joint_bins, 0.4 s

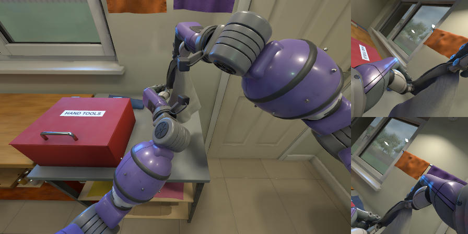R joints 96 33 -55 120 24 -70 54, 578 -6 1212, 62 25 -74, 69 27 67, 0, tips 14 39 126, 21 52 126, 4 51 126, -12 47 122. L joints 48 3 -40 114 -52 -75 125, 586 41 1100, 93 -32 -17, -34 -92 -18, 0, tips 15 -38 125, 20 -52 126, 4 -48 126, -13 -47 122. Torso joints 452. Base. Head 0 42. Camera 161 0 1344, 74 0 -67, 0 -100 0

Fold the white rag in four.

125 130 130 125 131 135 128 0 128 128 128 128 128 128 128 128 128 128 128 128 135 138 126 132 147 123 118 0 128 128 128 128 128 128 128 128 128 128 128 128 128 128 128 128 128 128
